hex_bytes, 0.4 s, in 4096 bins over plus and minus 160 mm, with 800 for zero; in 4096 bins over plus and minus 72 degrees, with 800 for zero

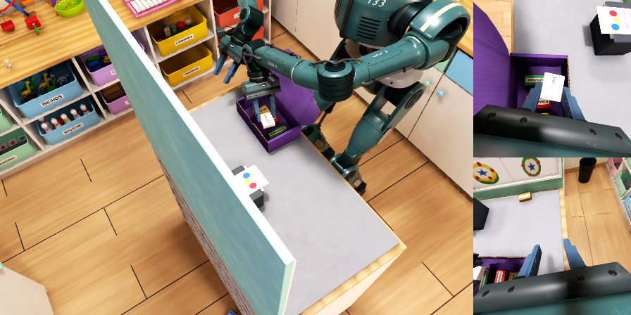R -109 930 911, -51 74 -43, -65 0 76, 44. L 33 966 761, 14 85 -51, -96 -2 -29, 39. Base. Camera 1859, -5 85 53, 100 6 0

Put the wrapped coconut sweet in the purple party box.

80080080080080080099B6EB742930892800711BCD800800800
